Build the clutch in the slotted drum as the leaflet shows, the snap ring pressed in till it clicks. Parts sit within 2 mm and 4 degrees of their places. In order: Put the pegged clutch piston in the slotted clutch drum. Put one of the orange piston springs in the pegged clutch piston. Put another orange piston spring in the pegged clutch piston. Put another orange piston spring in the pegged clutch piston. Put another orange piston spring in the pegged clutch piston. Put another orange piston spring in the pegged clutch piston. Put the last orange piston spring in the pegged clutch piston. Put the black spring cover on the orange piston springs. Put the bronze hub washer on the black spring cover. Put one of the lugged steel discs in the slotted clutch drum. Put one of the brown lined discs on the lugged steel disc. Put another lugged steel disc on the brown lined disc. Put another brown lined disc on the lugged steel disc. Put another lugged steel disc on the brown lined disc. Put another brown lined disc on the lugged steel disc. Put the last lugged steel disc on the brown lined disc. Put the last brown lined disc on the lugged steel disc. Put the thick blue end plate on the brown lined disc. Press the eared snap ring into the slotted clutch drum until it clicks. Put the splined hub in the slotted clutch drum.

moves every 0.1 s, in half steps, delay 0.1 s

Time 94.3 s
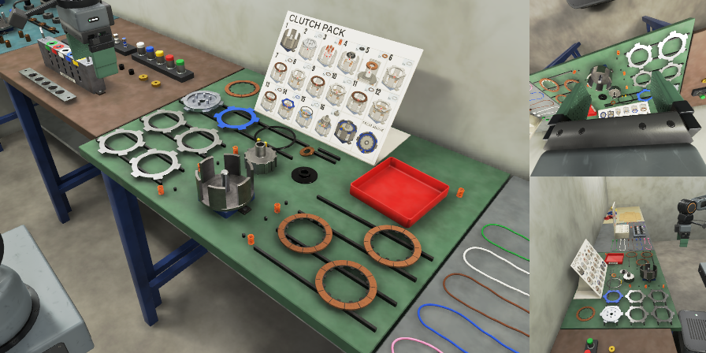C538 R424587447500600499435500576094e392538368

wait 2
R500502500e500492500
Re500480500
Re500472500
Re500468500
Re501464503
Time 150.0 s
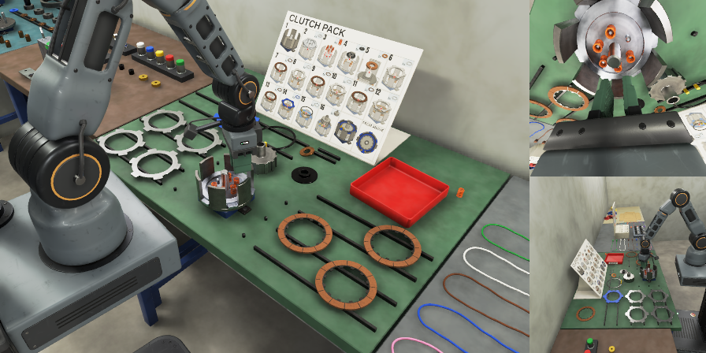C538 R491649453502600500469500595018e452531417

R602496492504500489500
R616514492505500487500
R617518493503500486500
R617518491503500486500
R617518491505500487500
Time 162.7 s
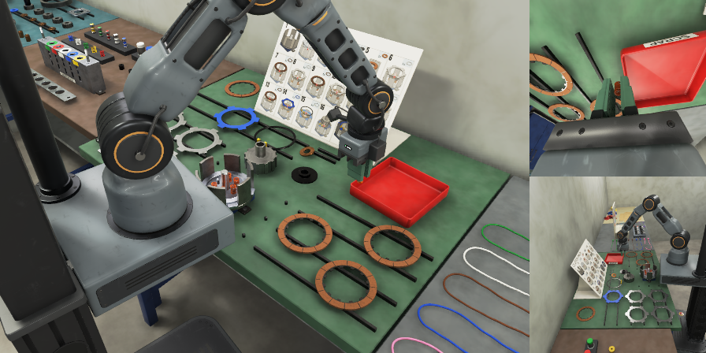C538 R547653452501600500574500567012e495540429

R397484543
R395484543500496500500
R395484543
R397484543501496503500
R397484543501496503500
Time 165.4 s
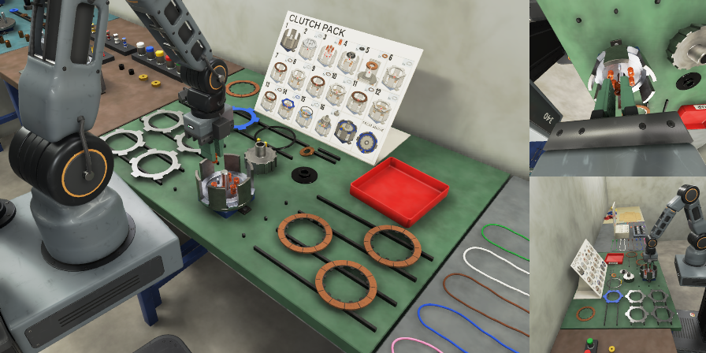C538 R472645456500600500567500575012e442527415

hold
hold
R502512501 B500500500
R504524500
R506536501
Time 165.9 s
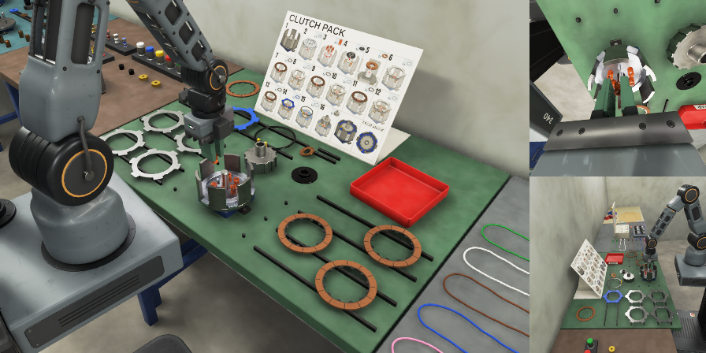C538 R472647456500600500567500574012e444528417

R502542501
R500536500
R500526500
R500514500
R500504500
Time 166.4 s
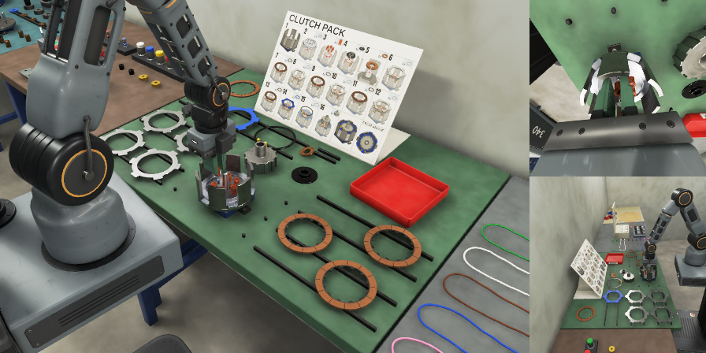C538 R473655456500600500567500574012e448532422

hold
hold
hold
R500504500
R500510500
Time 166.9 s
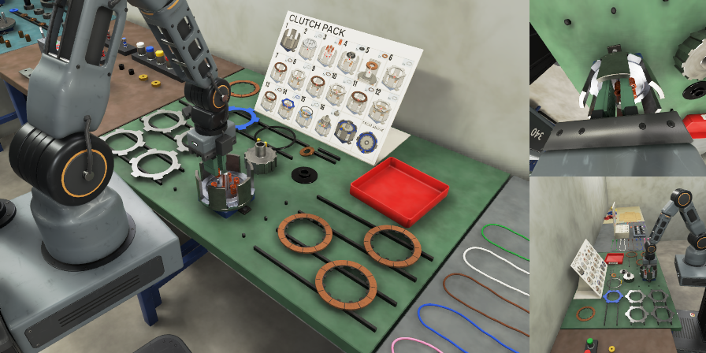C538 R473656456500600500567500574012e448532422

R500512500
R500512500
R500510500
R502510501500500500510
R502506501500500500506
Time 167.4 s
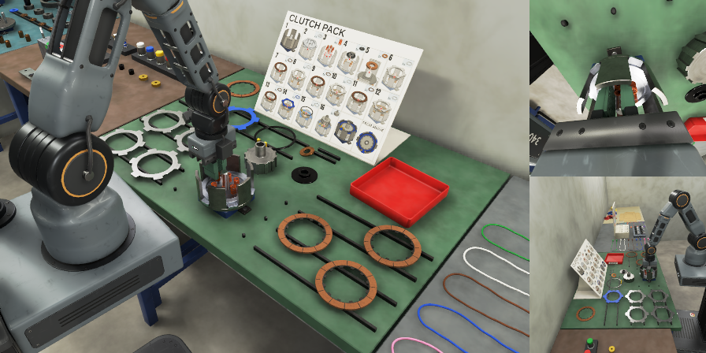C538 R473659456500600500567500574012e450533425

R500502500
hold
hold
hold
R500480500
R500460500500500500524
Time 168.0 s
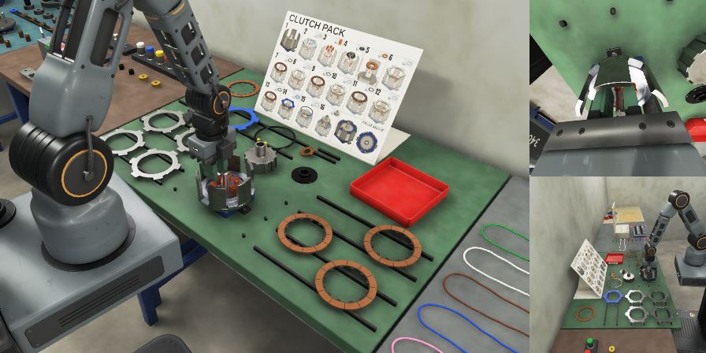C538 R473659456500600500567500574018e450533425

R506444501500498500500
R516442504500494500500
R539460512500482500500
R558486518500470500500
R573502521500464500500
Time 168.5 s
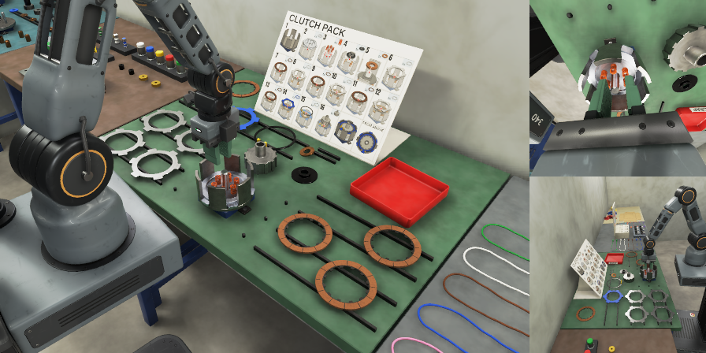C538 R478647458500600500560500580033e447530418

R575506521500464500500
R575506521498464499500
R576510523498464499500
R576516523501462498500
R577526522501462498500
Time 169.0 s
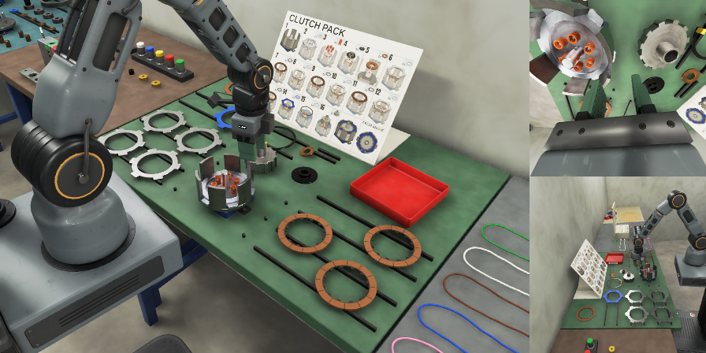C538 R498649464499600499530501595042e459537424

R577534522500464500500
R576540523500464500500
R574542522501464498500
R569540520501466498500
R555530516501474498500
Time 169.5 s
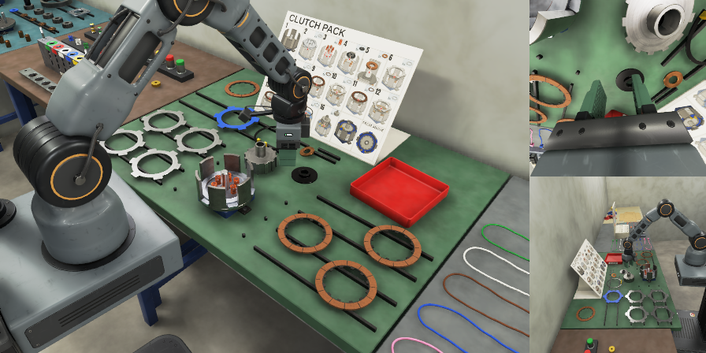C538 R518659469499600500497500600042e472551430

R537520511500482500500
R519510506
R508504502501496498500
hold
hold
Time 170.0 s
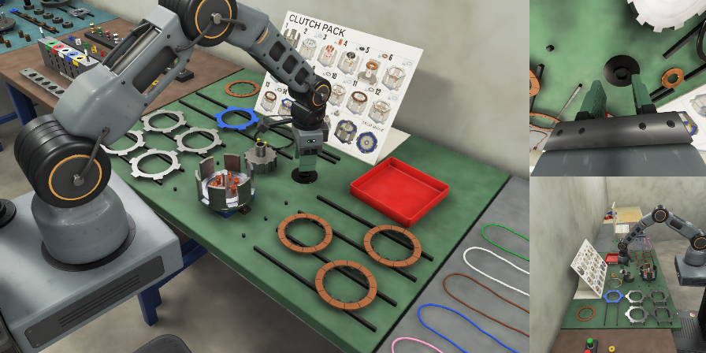C538 R525663471500600500485500599042e476556431

R500514504
R501530510
R503536511
R502532508500502500500
R501528503
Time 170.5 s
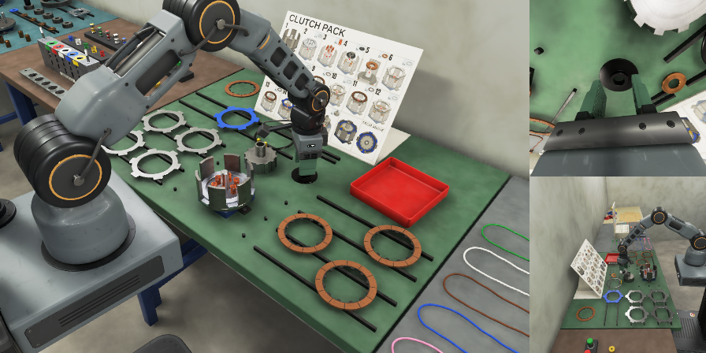C538 R525668473500600500485500599042e477561434

R499524502
R500514500
R500504500
hold
R500500500500500500480
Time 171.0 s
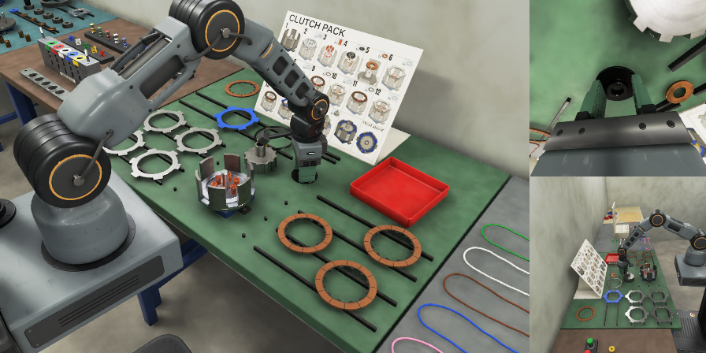C538 R525672474500600500486500599042e478563435

hold
hold
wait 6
R500500500500500500490
hold
hold
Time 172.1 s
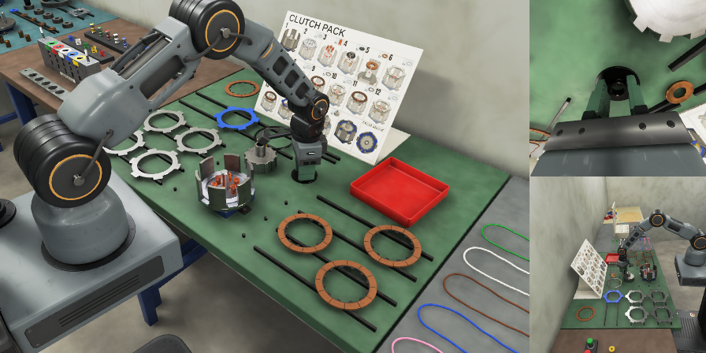C538 R525672474500600500486500599029e478563435

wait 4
R498478499
R493458496500498500500
R471440486500486500500
R446434473500476500500
R426432464500468500500
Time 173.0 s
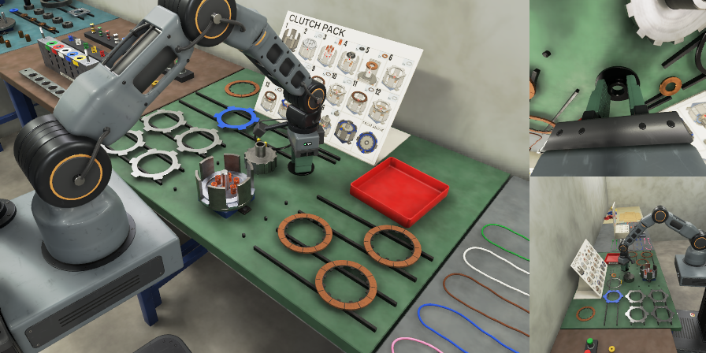C538 R520661471500600500477500597029e473552431

R418434462500466500500
R415442460497464501500
R413452459497464501500
R413470459499462502500
R414486457500462500500
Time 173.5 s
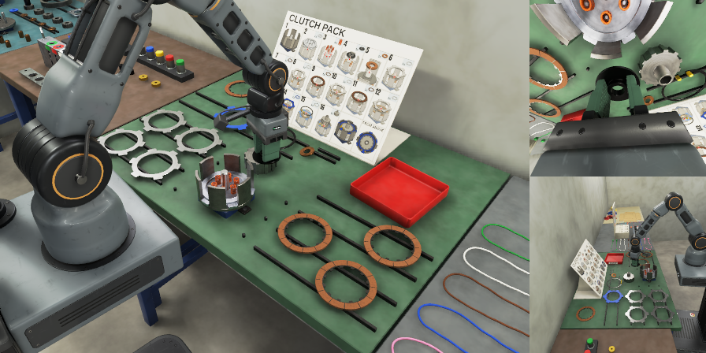C538 R498648460501600500447500585029e456534421

R414496457499464502500
R418500462499468502500
R437504470500474500500
R459506480500480500500
R480502491
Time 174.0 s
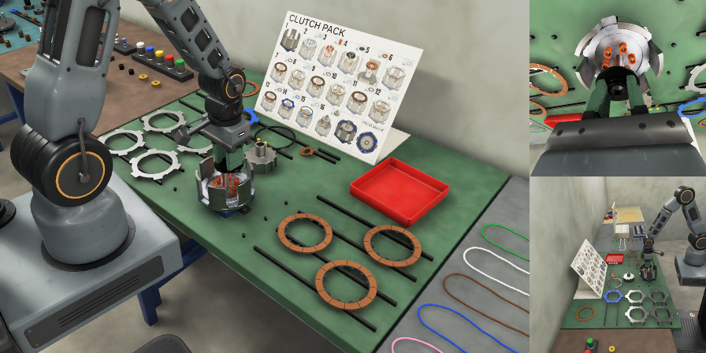C538 R480648452501600500428500569029e448529416

hold
R500500500
hold
hold
R501502498
R501504498
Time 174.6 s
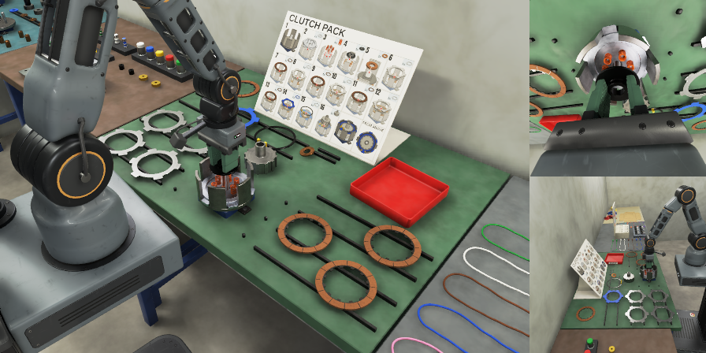C538 R479648451500600500426500567029e447528415

R499506497
R498506499
R500508500
R500510500
R500510500
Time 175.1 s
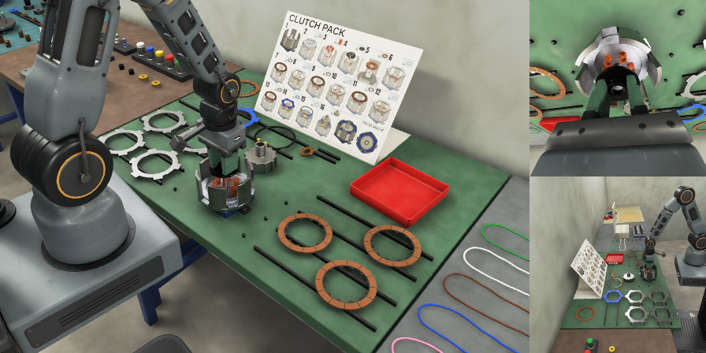C538 R479650451500600500426500567029e448529417

R500510500
R500510500
R500510500
R500510500
R500510500
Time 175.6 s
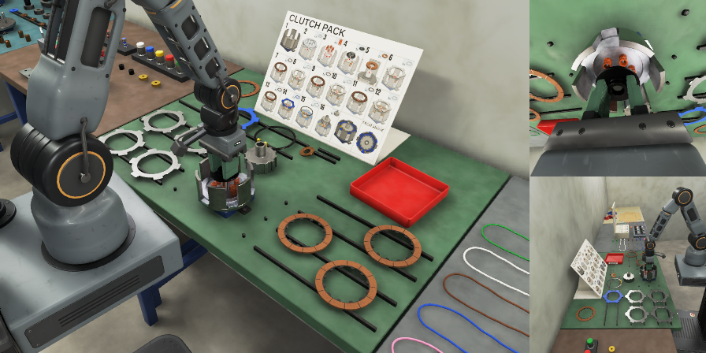C538 R479653451500600500426500567029e450530418

R500510500
R500510500
R500510500
R500510500
R500510500
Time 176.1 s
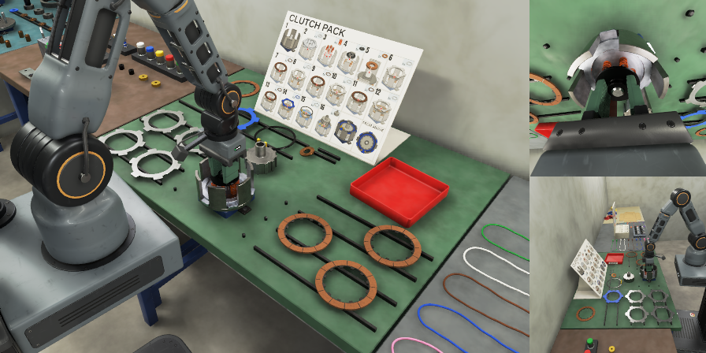C538 R479656451500600500426500567029e451532420

R501510498
R500510500
R500510500500500500510
R500506500500500500508
hold
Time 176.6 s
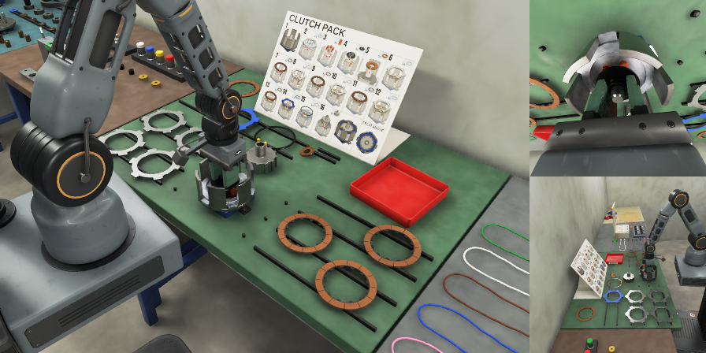C538 R479658451500600500426500567029e453533422

hold
hold
hold
hold
hold
hold
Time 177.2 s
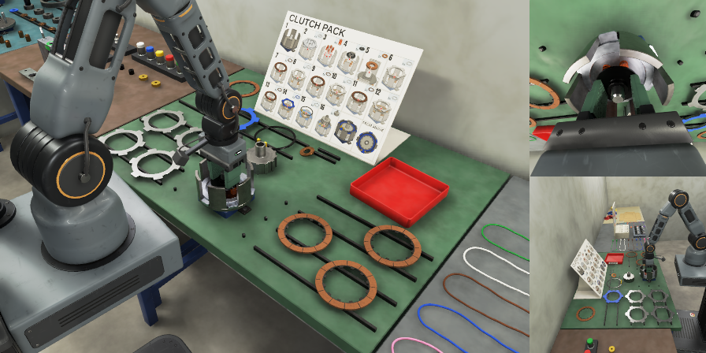C538 R479658451500600500426500567037e453533422

hold
hold
R500482500
R504460502500500500511
R517442514499502497500
R533444532497504496500
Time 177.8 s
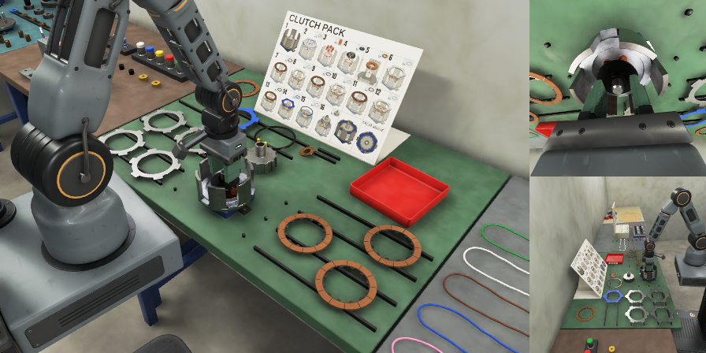C538 R480651452500600500426501568043e449530418

R557466554496508495500
R575494571496510495500
R583514577496512495500
R583520577496512495500
R582522575494512494500
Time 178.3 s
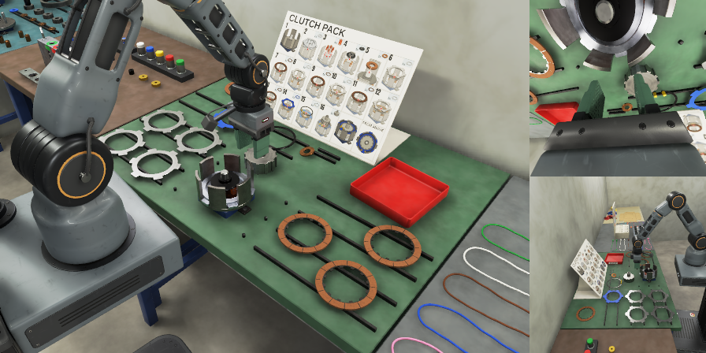C538 R498649469504600495433506574048e457538427

R582526575494512494500
R581534576496510495500
R578538574496510495500
R573540570496510495500
R567538564496508495500
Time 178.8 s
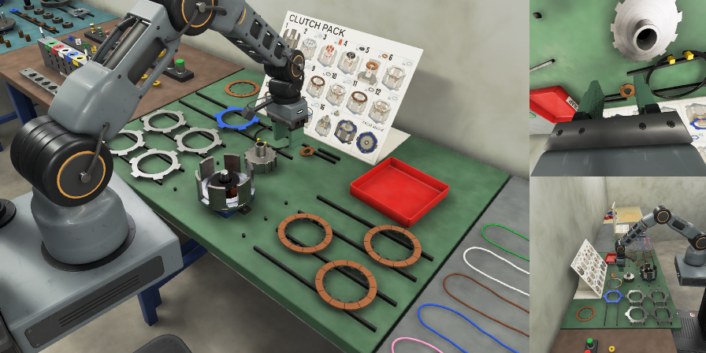C538 R517657487507599490440512579048e467555439

R552532547498506495500
R532526529499504497500
R516514513
R504506505501502498500
hold
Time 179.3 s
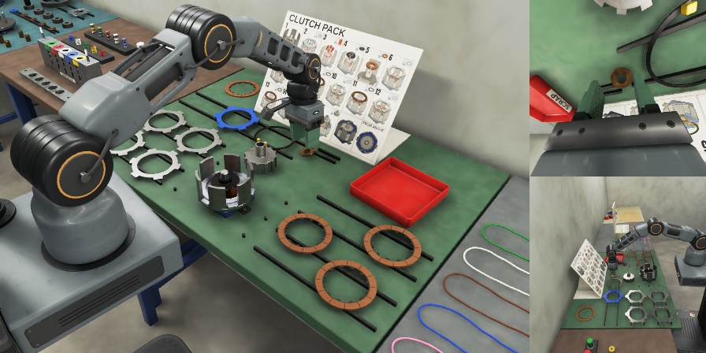C538 R527663496508599487444515582048e474573446

hold
R500512500
R500524500
R498532499
R497532501
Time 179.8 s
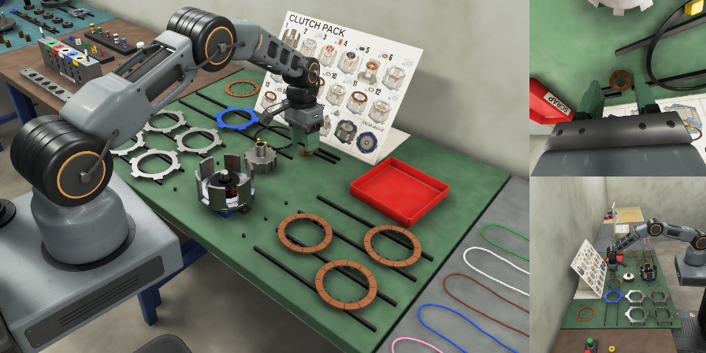C538 R527668496509599488444515582048e474575447

R497526501
R500520500
R500510500
hold
hold
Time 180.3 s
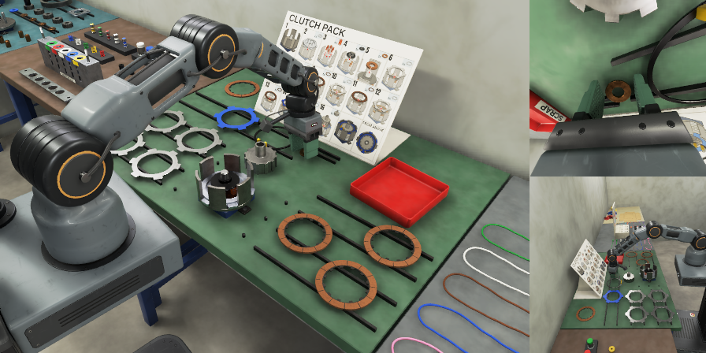C538 R526672496509599488444515582048e474578447

R500500500498500499484
hold
hold
hold
hold
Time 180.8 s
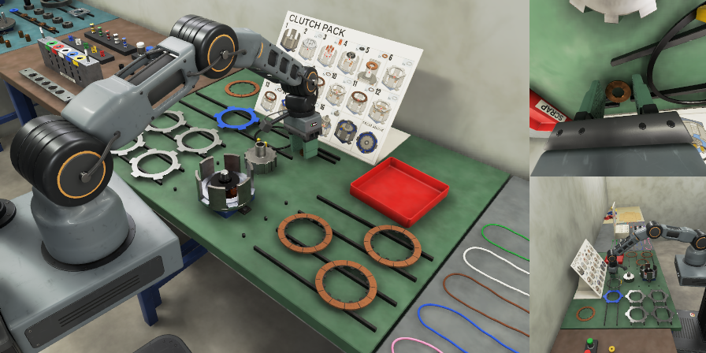C538 R526672496509599487444516582040e474578448

hold
hold
R500500500500500500492
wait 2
R499480497
R495460493501500503500
R475444475502500505500
R450444454500500509500
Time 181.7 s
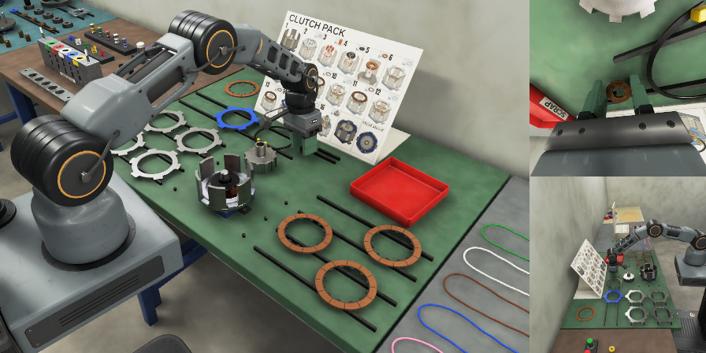C538 R525667495508599488444515582038e473571445

R435444439499500511500
R427448433498500512500
R425454429500500513500
R421460427500500513500
R419468426500500513500
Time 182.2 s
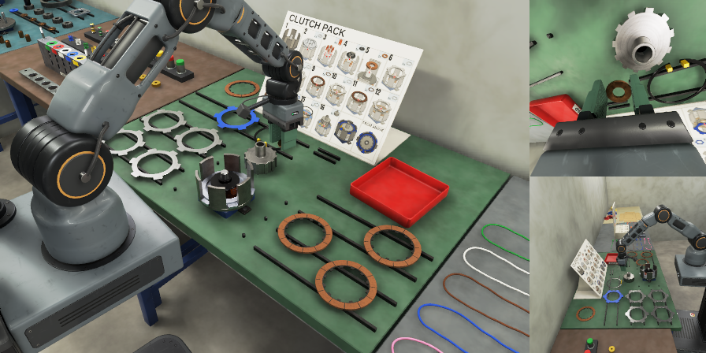C538 R508653479499599488443509582038e464547434

R419474426498500512500
R419480424498500512500
R419484424499500515500
R421490427499500515500
R429498434500500513500
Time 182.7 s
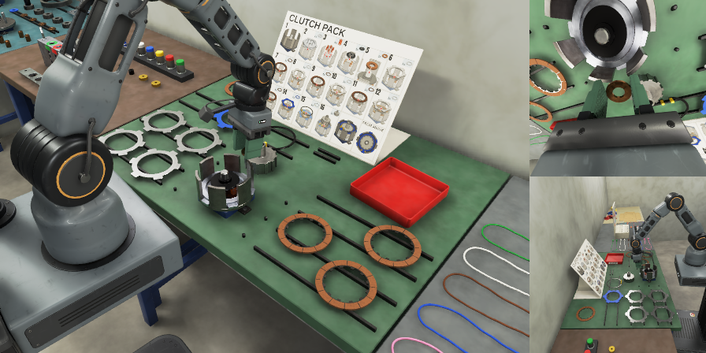C538 R487647459487598487442503582038e454534422

R447506451500500509500
R467510468499500506500
R486508488
R495502497
hold
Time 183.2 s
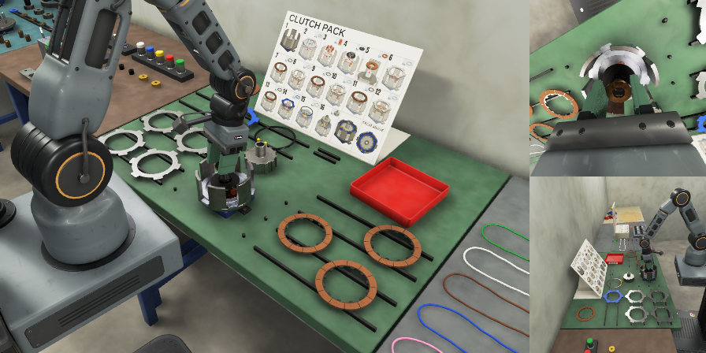C538 R477649450482597487442500582038e451531419

hold
hold
R503504499
R503510499
R502512501
R500510500
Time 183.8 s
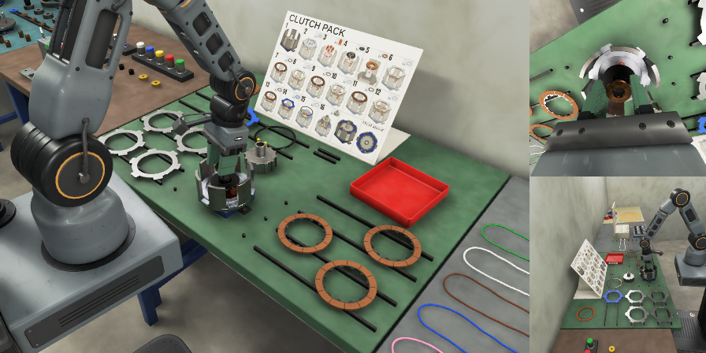C538 R477650450482597487442500582038e452532420

R500510500
R500510500
R500510500
R500510500
R500510500
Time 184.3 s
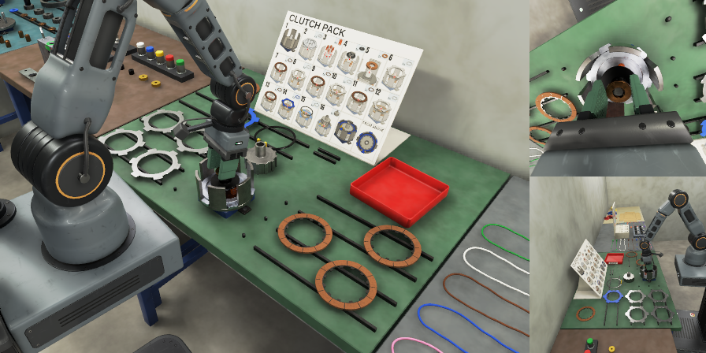C538 R477653450482597487442500582038e454533422

R500510500
R500510500
R500510500500500500510
R500506500500500500509
hold
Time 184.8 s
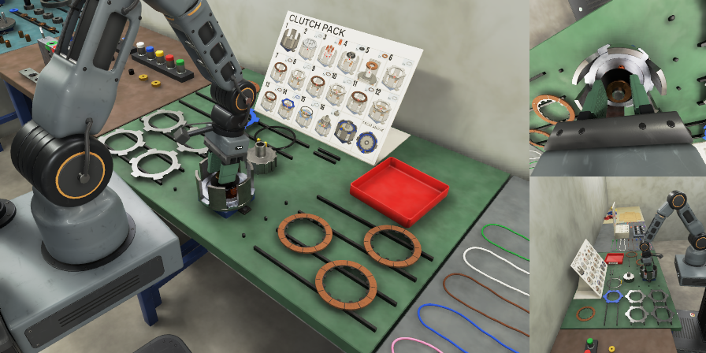C538 R477655450482597487442500582039e455535423

hold
hold
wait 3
R500480500
R496460503500500500505
R472456519502496496500
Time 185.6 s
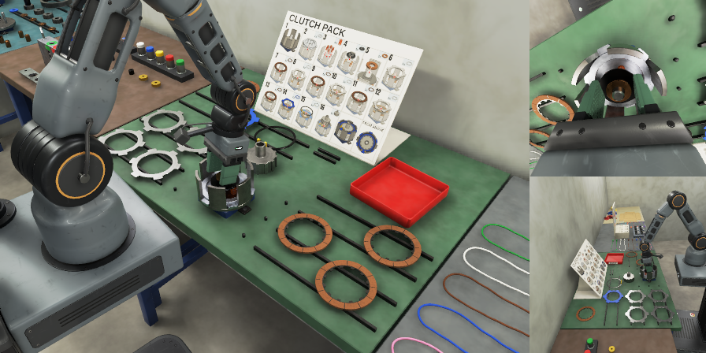C538 R477653450482597487442500582047e453533421

R445466538506492494500
R425484554507488492500
R415500563508488490500
R410516565509488491500
R410526565509486491500
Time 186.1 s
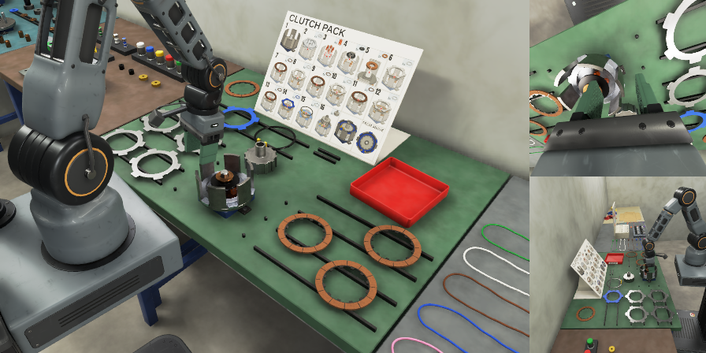C538 R462647460489599490436501577052e443530421

R414538562509486491500
R418546562508488493500
R423548558510490494500
R428544552510490494500
R444534540507492495500
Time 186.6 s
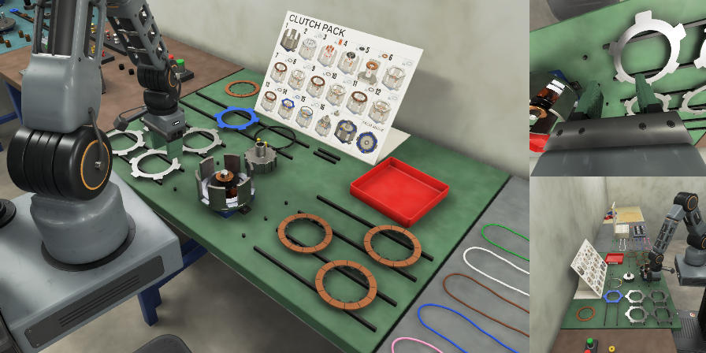C538 R440657476497600496428500570052e433535434

R462522527504494497500
R483512514
R495504504
hold
hold
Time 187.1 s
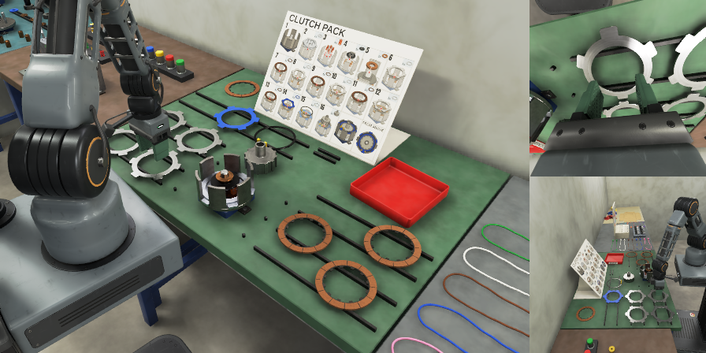C538 R432662483500600499425500566052e428539440

R498518499
R496536498
R496540498
R496532498
R499520497503500499500
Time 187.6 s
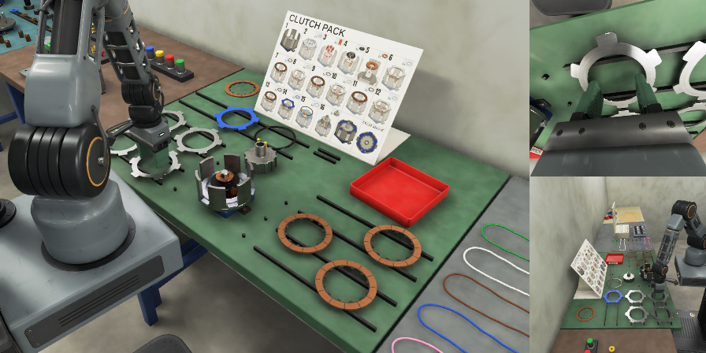C538 R431669482500600499425500566052e428543445

R500510500503500499519
R500504500
hold
R500502500
hold
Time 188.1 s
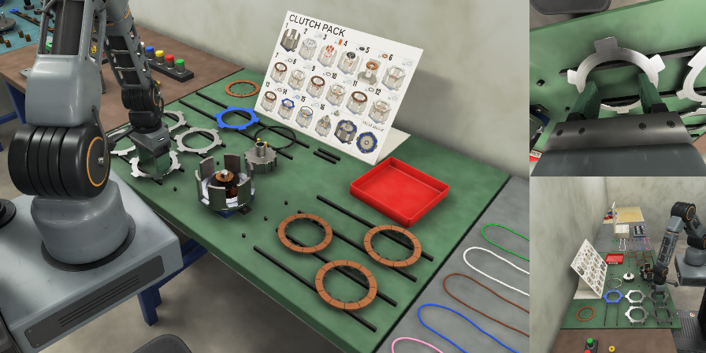C538 R431671482500600501425500566063e428544446

hold
hold
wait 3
R503480499
R508458493
R531440481
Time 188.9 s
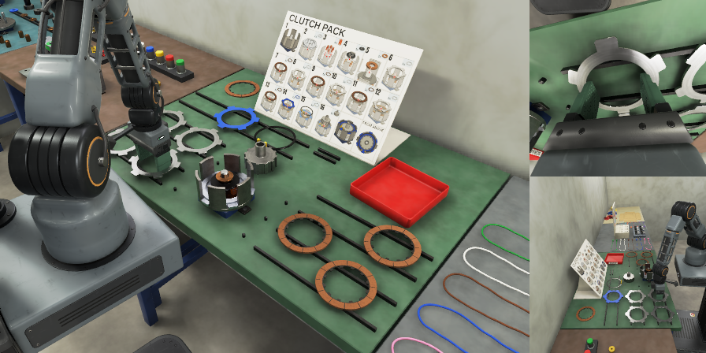C538 R431667482500600501425500566065e429541443

R556434464
R573434453
R578438449
R584448446
R588462443498500499500
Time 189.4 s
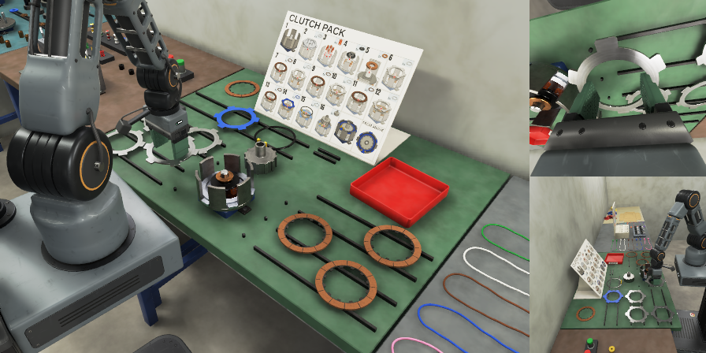C538 R449651470500600501425499566065e436530425

R594480440
R594492440
R593500442
R586502447
R566504459
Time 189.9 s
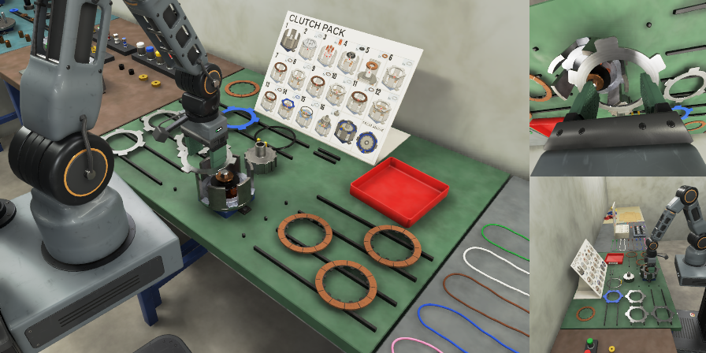C538 R473649455499600501425499566065e445528417

R542506473
R521506486
hold
hold
hold
